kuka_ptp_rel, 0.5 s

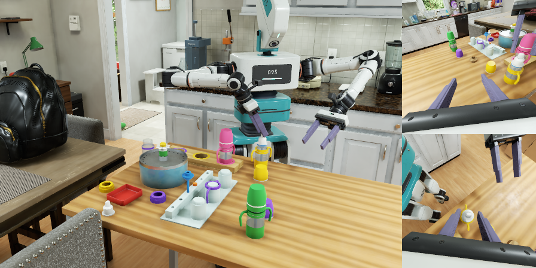R joints 97 61 -92 116 -68 69 -37, 405 -144 172, 1 49 -87, 100 -1 1, 51. L joints 111 41 -130 106 -31 5 -53, 544 28 156, 40 -75 -53, -88 -47 0, 75. Torso joints 398. Base. Camera 1866 -760 715, -92 22 -33, 23 97 0

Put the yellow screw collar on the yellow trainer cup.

R: PTP_REL {A1 8.79, A2 4.45, A3 0.50, A4 -8.89, A5 1.45, A6 21.42, A7 -14.67}
R: GRIP(75.9)
L: PTP_REL {A1 -0.12, A2 0.00, A3 0.04, A4 -0.04, A5 -0.03, A6 -0.02, A7 -0.05}
